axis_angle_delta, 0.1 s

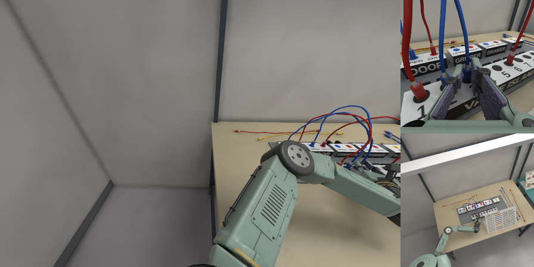R 664 -661 76, 87 -45 -20, -46 -89 0, 14. Base. Camera 242 5 517, 82 2 -57, 3 -100 0

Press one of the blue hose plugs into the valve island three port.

position: 0.1 -0.1 -2.4; rotation: 0.60 0.79 -0.11 2.0; gripper: 0.0
base: 0.0 0.0 0.0
